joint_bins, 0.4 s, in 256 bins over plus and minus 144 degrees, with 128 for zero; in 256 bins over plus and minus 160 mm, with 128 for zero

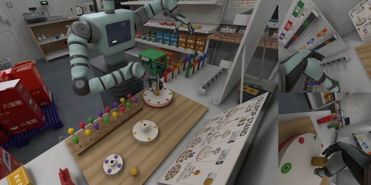R joints 42 37 -60 116 47 -63 5, 410 -7 81, 47 -1 -88, 9 100 3, 45, tips 12 11 105, 18 68 106, 3 68 106. L joints 111 74 -84 130 117 -115 146, 421 202 357, 0 0 -100, -87 -50 0, 81, tips 13 10 103, 18 -89 104, 3 -90 105. Torso joints 295. Base. Camera 838 -525 577, -60 52 -61, 69 72 -7

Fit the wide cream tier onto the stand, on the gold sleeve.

127 131 130 137 131 121 133 146 128 128 128 128 128 128 128 128 128 128 128 128 128 128 128 128 255 128 128 128 128 128 128 128 128 128 128 128 128 128
